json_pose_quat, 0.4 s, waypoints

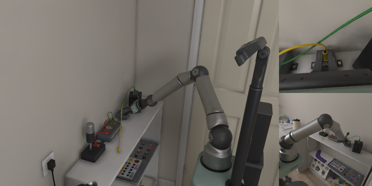R 684 -284 54, 86 -1 -51, -1 -100 0, 12. Camera 10 1392 1069, 29 -85 -44, -94 -33 3
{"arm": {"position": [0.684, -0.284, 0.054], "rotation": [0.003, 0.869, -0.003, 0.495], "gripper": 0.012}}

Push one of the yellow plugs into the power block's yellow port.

{"arm": {"position": [0.685, -0.284, 0.055], "rotation": [0.006, 0.868, -0.002, 0.497], "gripper": 0.026}}
